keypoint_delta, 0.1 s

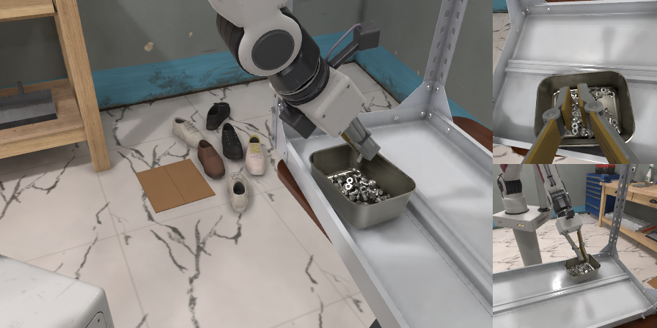R 170 354 559, 57 73 38, 53 2 -85, 10. Camera 1194, 0 57 82, 100 0 0

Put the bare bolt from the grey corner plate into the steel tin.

R500503497507499495501497502
